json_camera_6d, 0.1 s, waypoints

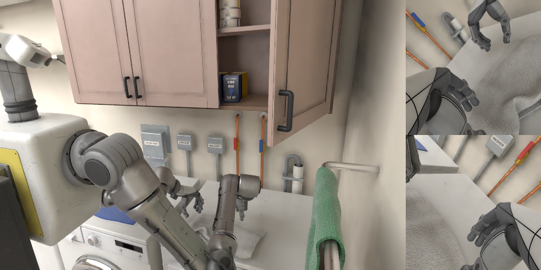R 160 333 1085, 4 93 36, 2 -36 93, 40, tips 14 23 134, 25 78 135, 6 79 135, -11 79 131. L -44 337 1108, 9 94 34, -83 26 -49, 40, tips 14 -23 134, 25 -79 135, 7 -79 135, -12 -79 132. Camera 754, -5 -95 -32
{"right": {"position": [0.160, 0.333, 1.085], "rotation": [-0.999, 0.032, 0.029, 0.016, -0.362, 0.932], "gripper": 0.040, "thumb": [0.014, 0.023, 0.134], "index": [0.025, 0.078, 0.135], "middle": [0.006, 0.079, 0.135], "ring": [-0.011, 0.079, 0.131]}, "left": {"position": [-0.044, 0.337, 1.108], "rotation": [0.548, 0.235, -0.803, -0.831, 0.261, -0.491], "gripper": 0.040, "thumb": [0.014, -0.023, 0.134], "index": [0.025, -0.079, 0.135], "middle": [0.007, -0.079, 0.135], "ring": [-0.012, -0.079, 0.132]}}

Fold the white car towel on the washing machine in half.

{"right": {"position": [0.198, 0.345, 1.060], "rotation": [-0.944, -0.061, 0.324, 0.324, -0.355, 0.877], "gripper": 0.039, "thumb": [0.014, 0.023, 0.134], "index": [0.025, 0.079, 0.136], "middle": [0.006, 0.078, 0.135], "ring": [-0.011, 0.079, 0.131]}, "left": {"position": [-0.036, 0.328, 1.145], "rotation": [0.627, 0.213, -0.750, -0.774, 0.282, -0.567], "gripper": 0.040, "thumb": [0.014, -0.023, 0.134], "index": [0.025, -0.079, 0.135], "middle": [0.007, -0.078, 0.135], "ring": [-0.012, -0.079, 0.132]}}
